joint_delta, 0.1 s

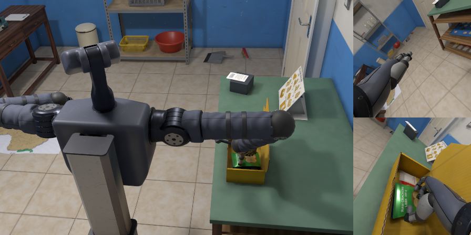R joints 10 98 -64 121 -5 -36 111, 358 -465 863, 7 -2 -100, 95 -30 7, 29, tips 16 17 107, 16 77 107, 6 43 74, -10 41 65, -22 40 58. L joints 76 85 -96 133 42 -45 52, 441 289 983, 9 -2 -100, -96 25 -9, 30, tips 55 -104 74, 27 -144 96, 4 -153 102, -17 -145 97, -40 -122 85. Torso joints 760. Base. Camera -822 -408 1987, 78 16 -60, 15 -99 -6

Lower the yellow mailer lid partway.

R499504491507485497515499t499500500i500500500m500500499r500499501l501500501 L500500500500500500500501t500500500m500500500r499501500l500500500 B500500500
